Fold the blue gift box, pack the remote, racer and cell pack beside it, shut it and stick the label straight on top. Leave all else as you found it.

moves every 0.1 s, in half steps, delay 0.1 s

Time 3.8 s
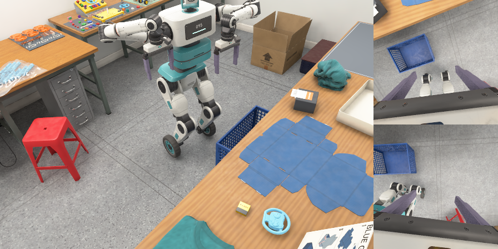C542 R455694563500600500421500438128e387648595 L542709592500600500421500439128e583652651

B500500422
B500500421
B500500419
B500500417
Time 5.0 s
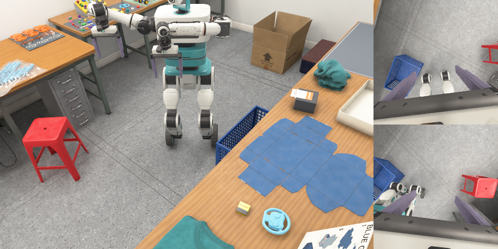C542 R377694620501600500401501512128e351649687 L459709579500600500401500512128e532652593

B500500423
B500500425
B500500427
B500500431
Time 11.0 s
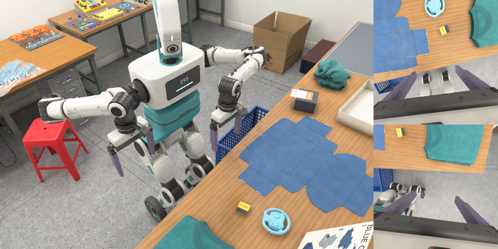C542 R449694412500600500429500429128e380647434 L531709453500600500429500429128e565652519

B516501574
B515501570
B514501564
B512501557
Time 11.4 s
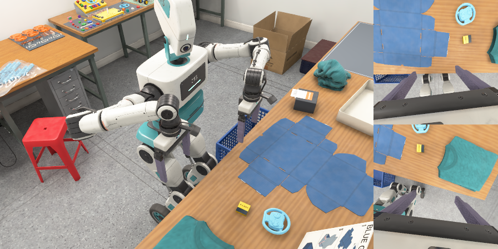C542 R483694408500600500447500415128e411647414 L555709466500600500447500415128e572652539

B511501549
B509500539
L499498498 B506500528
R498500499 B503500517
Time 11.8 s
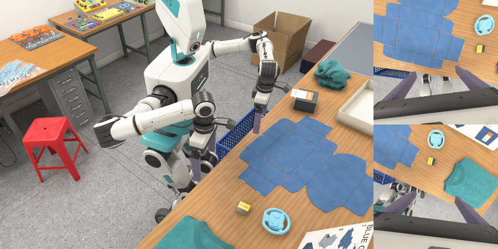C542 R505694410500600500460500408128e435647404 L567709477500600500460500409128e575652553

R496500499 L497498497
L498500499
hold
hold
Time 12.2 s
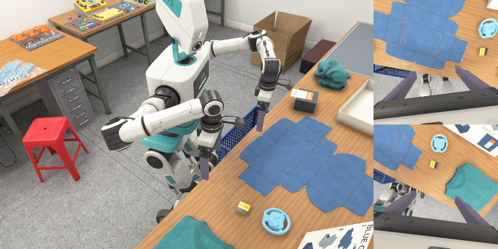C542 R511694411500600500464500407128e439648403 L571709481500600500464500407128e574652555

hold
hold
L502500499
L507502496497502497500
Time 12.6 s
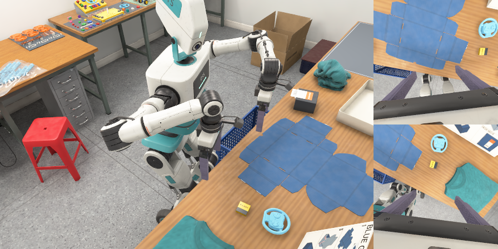C542 R511694410500600500464500407128e439648403 L570709480500600500463500407128e574652555

L516506491496504493500
L524508489495508489500
L533508485492510486500
L543510482491512482500
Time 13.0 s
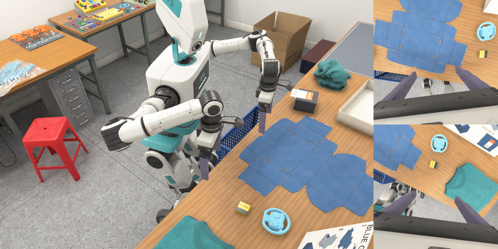C542 R511694410500600500464500407128e439648403 L574710478506600496459499409128e575652555

L548510480490514480500
L555506474489518476500
L562504470488522470500
L566500469488526466500
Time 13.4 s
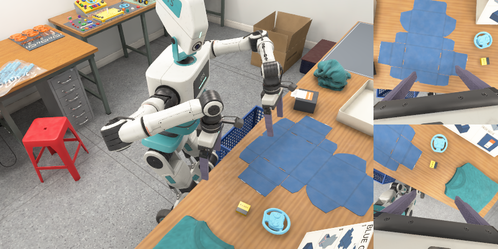C542 R511694410500600500464500407128e439648403 L584712474519597488450500413128e576653557

L568496467489530461500
L568488462489534460500
L567482458492538457500
L564474455493542452500
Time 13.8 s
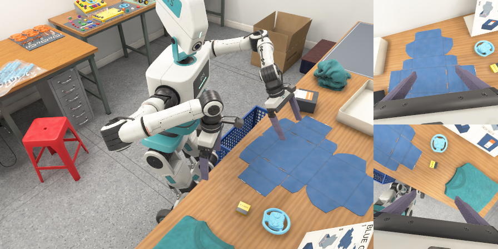C542 R511694410500600500464500407128e439648403 L601710466543585471431512429128e577654559

L555468451494546448500e509512518
L544462448496550443500e510514520
L532454443497556438500e510514520
L514446438501560435500e510516520
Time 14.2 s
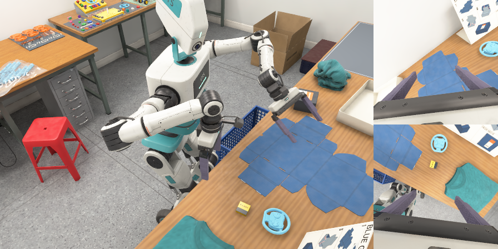C542 R511694410500600500464500407128e439648403 L611704456558566453420537452128e579656563

L490444436502564431500
L467442434502570427500
L443442437505574420500e509516525
L422442445505576413500e509520526
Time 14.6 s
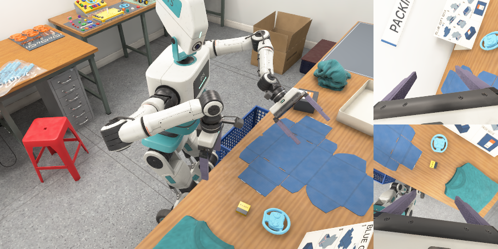C542 R511694410500600500464500407128e439648403 L610692442555537425436576491128e580658567

L410452459504574412500e509522526
L404464475506572409500e509524525
L407474493504568403500
L418486511503566398500
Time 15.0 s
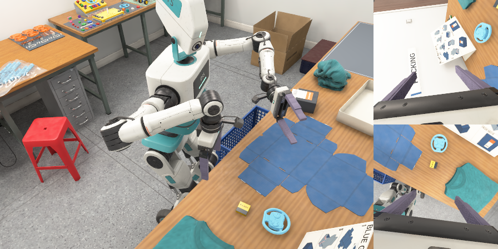C542 R511694410500600500464500407128e439648403 L588681433516513402511598515128e582662572

L435504527503562393500
L453520540503556391500
L473536551503554391500e504514528
L498548559503550393500e502510531
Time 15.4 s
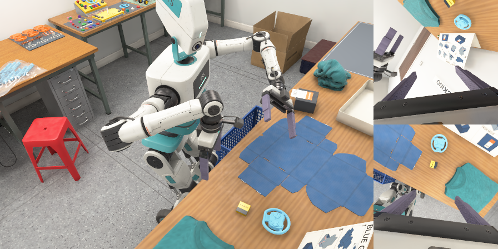C542 R511694410500600500464500407128e439648403 L575683439483517403582557495128e583665579

L516556566504548397500e502508529
L531564572507548400500e500504529
L545570579511546406500
L557572586513546413500
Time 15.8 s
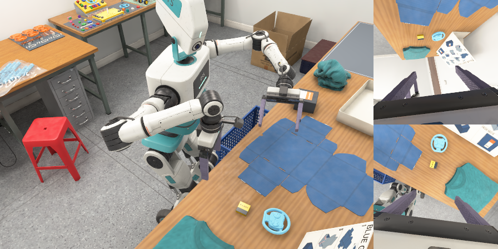C542 R511694410500600500464500407128e439648403 L580696455471541413591485462128e583667586

L568572593517546419500
L572570602521544426500e499504525
L576564608525544433500e498506523
L577560611529542440500e498504521
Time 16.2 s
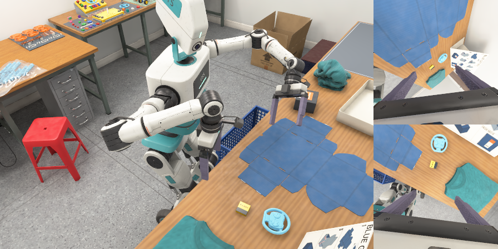C542 R511694410500600500464500407128e439648403 L595712476477568430552448432128e583667592

L574554614531542448500e497500519
L570546616531540456500e496500522
L566538617531538462500e497502519
L561530614533534468500e497502518
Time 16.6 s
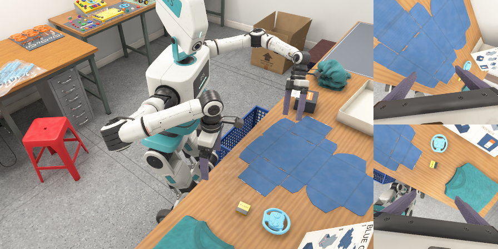C542 R511694410500600500464500407128e439648403 L611723501488588453507454412128e582668597

L553524610532530474500e496500516
L546516604530528481500e496502516
L538510597529526486500e497498511
L531508589526522489500e497496511
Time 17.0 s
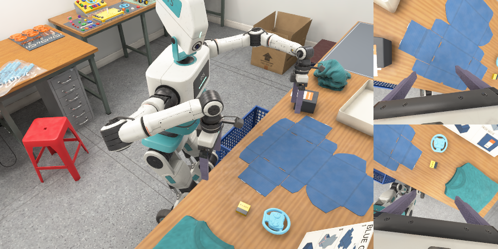C542 R511694410500600500464500407128e439648403 L623727525496597476479476405128e582669602

L526506578523518492500e497500511
L521500567521516494500e498500507
L516500558518512497500e499502504
L511500547514510498500e498502507
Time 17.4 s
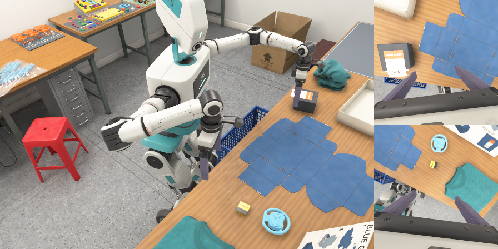C542 R511694410500600500464500407128e439648403 L628728540500600492466492406128e581669604

L507500533510506499500e501502502
L503498520506504500500
L500500508
L501502502502500499500
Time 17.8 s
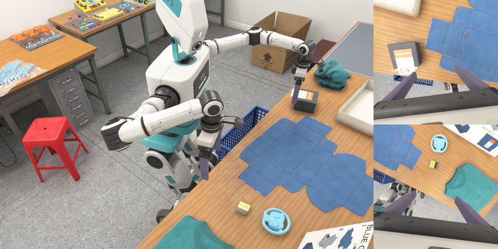C542 R511694410500600500464500407128e439647403 L629728549500600500461499408128e581669605

hold
hold
hold
hold
R499502496502502499500
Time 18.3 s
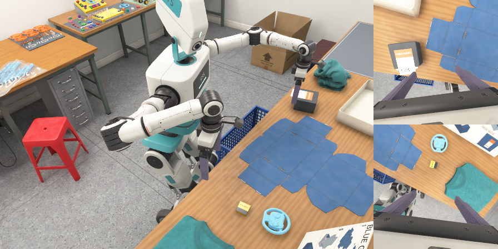C542 R511694410500600500464500407128e439648402 L629728549500600500461500408128e581669605

R500506492503506497500
R503510487507508494500e491520496
R503514482509510493500e486526496
R503518481512514492500e490536493
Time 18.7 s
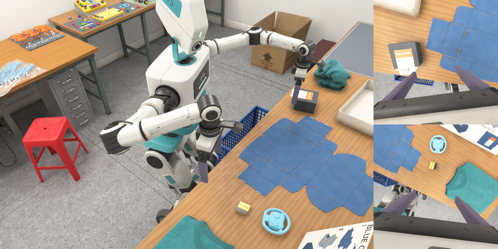C542 R511696409502600503460504408128e438650402 L629728549500600500461500408128e581669605

R506524478514516492500e491544490
R510532476516516491500e497550488
R515540479518516491500e499560488
R522546483521516492500
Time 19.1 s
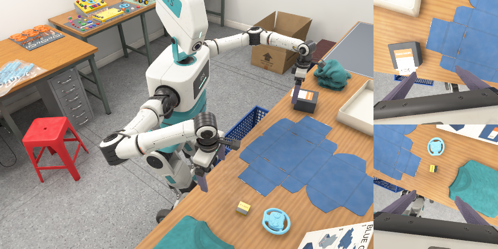C542 R513702403511598515450518416128e436660400 L629728549500600500461500408128e581669605

R532550489523514492500
R543556496523512494500
R551560504522510496500e540570487
R563560516520506498500e555564489
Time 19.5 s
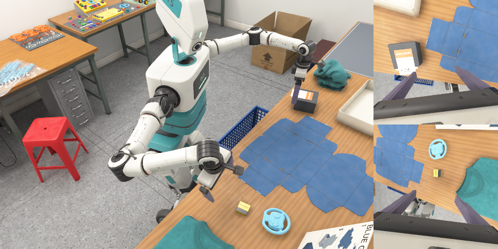C542 R521714402518593531443536426128e439676397 L629728549500600500461500408128e581670605

R574558527516500500500e564554490
R579556538513496503500e575550494
R585548545509494504500e584538497
R587542552505490505500e590526502
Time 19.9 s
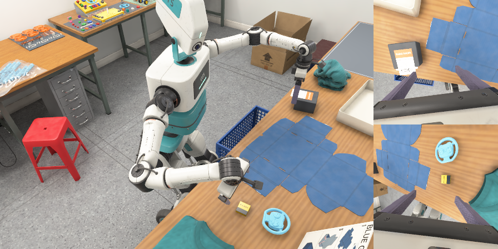C542 R537726409517589543443544431128e454689395 L629728549500600500461500408128e581670605

R588534556499488504500e597514506
R587526559493486506500e601502511
R582518556489486505500e596488515
R574510550485486504500e590476518
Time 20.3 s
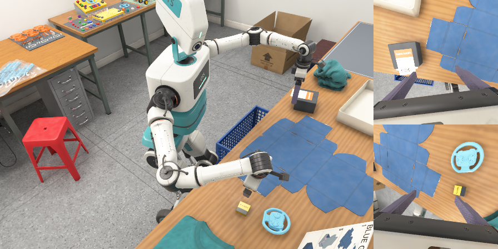C542 R556733421508590543448540424128e476693396 L629728549500600500461500408128e581669605

R568504541478488504500e585468522
R562498535476488503500e580462525
R555494526474490503500e568456527
R549490518473492501500e559454527
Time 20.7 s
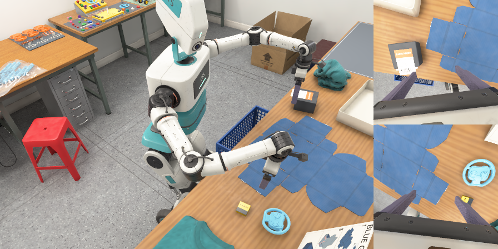C542 R571733430501596528455525414128e495686401 L629728549500600500461500408128e581669605

R543486511475492499500e549458526
R537484504477494498500e542460524
R532484502479496500500e534462524 L500498500e500498500
R525486499483498499500e526470520
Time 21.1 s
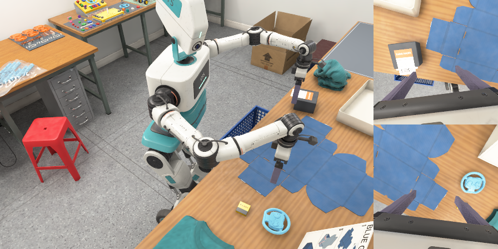C542 R580730432499600509460508409128e507677407 L629728549500600500461500408128e581669605

R518488497487498497500e514478513
R510492497491498498500
R504496501
hold
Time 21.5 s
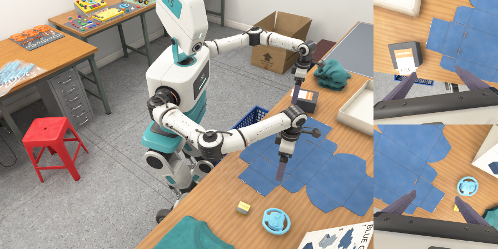C542 R583728431500600500461500408128e511671411 L630728549500600500461500408128e581670605

hold
R508544492500500500460 L508546492500500500460
R516588483500500500460 L514592484500500500460
R519610478500502500460 L519610480500500500460
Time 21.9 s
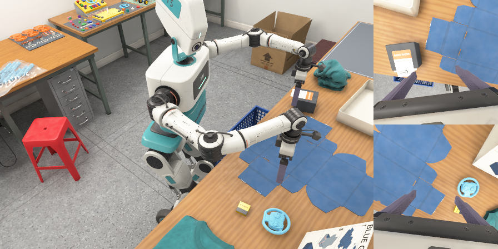C542 R584735430500600500461500408128e512673411 L630735547500600500461500408128e581671604

R516602483 L518602483500500500460
R510588491 L511588487500500500460
R506570498500500500460 L506572490499500498460
R502546499500500500460 L503546495499500498460
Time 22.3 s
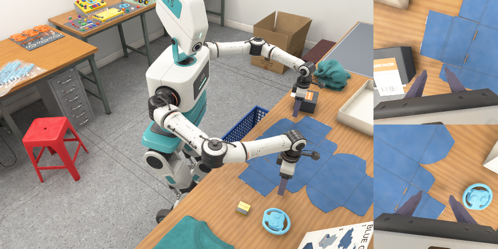C542 R587756427500600500460500408079e513683412 L634756544499600500461500408048e583681598

R501524502499500498460 L499524496498500499462
R500510500499500498460 L499510498
R500504500500500500470 L500502500500500500500
hold
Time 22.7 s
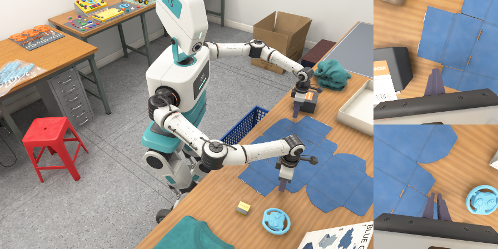C542 R587761428500600500460500408010e514686413 L634761543500600499461500408000e582684598

hold
R502514501 L502516499
R505528505 L503530497
R504528507 L501528496
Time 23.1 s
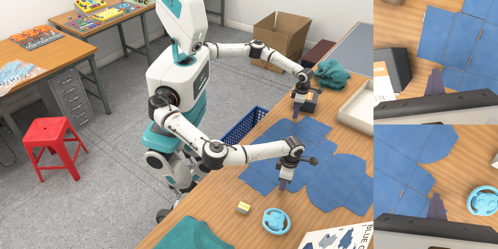C542 R588763428500600500460500408000e514687414 L634763543500600500461500408000e582685597

R500516508 L500516494
R499508511 L499506490
R501502510 L497504488
R500502508 L484504496
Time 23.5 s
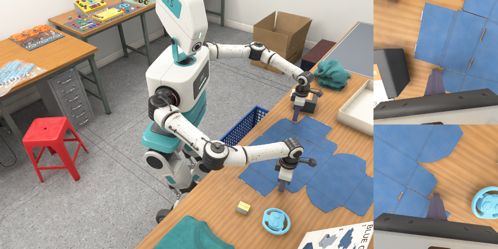C542 R588766429500600500460500408000e515688415 L634766542500600500461500408000e583687595

R498502507500498500500 L466504505e494494531
L448504515e490492546
R495502505 L437504520e488492553
R493502506 L431504521e486496554
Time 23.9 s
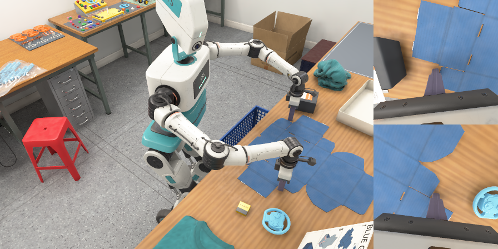C542 R588766430500600500461500408000e515688415 L626766543501600500461500408000e582685601

R491502507 L427504520
R492502508 L425504521
R494502510 L424504519
R495502512 L426504517501498504500
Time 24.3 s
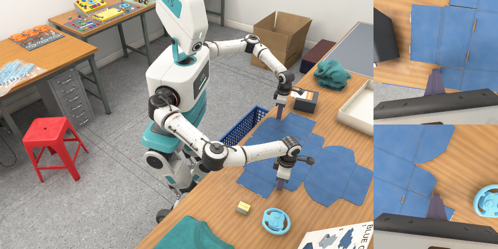C542 R587766431500600500461500408000e514688414 L611766548501600500461500408000e578684613

R494502514 L426504517
R495502518502498499500 L425504515
R495502518 L425504515
R495502520502498501500 L427504512
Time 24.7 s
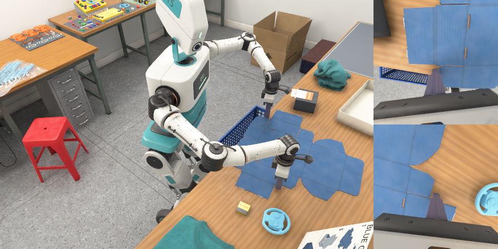C542 R586766433501600499461500408000e513688413 L596766551501600500462501408000e574684621

R495502520 L432504511
R495502520 L444504507
R498500515 L459498503
R501490504 L477486506498498501500
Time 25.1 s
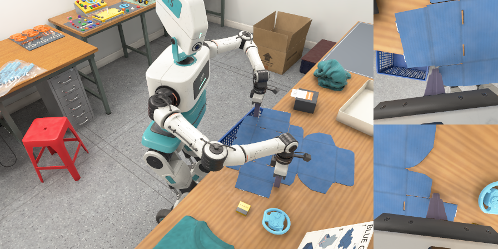C542 R585766435500600499462499408000e514688413 L582766554500600501462501408000e571685626

R507476494 L493474510
R507468488 L516468504
R504470493500500500500 L539472491
R505482495 L564484476e522488469
